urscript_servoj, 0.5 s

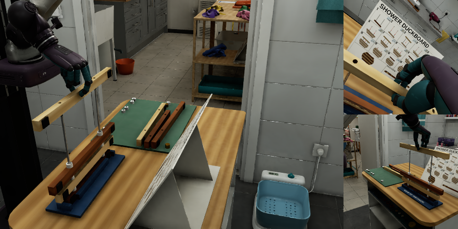R joints 7 48 -69 88 87 73 -93, 498 -349 314, 5 0 -100, 100 1 5, 13, tips 15 32 124, 24 60 125, 7 60 125, -10 43 56, -22 41 51. Torso joints 753. Base. Camera 1011 -1160 689, -26 86 -44, 96 28 0
servoj([0.1162, 0.8329, -1.1969, 1.5438, 1.5209, 1.2787, -1.6220])
rq_move(220)
set_thumb([0.015, 0.032, 0.124])
set_index([0.024, 0.060, 0.125])
set_middle([0.007, 0.060, 0.125])
set_ring([-0.010, 0.043, 0.056])
set_little([-0.022, 0.041, 0.051])
set_torso([0.753])
set_base([0.000, 0.000, 0.0000])

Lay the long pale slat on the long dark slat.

servoj([0.1225, 0.8430, -1.1828, 1.5528, 1.5327, 1.2675, -1.6390])
rq_move(255)
set_thumb([0.016, 0.048, 0.119])
set_index([0.022, 0.053, 0.123])
set_middle([0.006, 0.052, 0.122])
set_ring([-0.011, 0.042, 0.056])
set_little([-0.021, 0.041, 0.052])
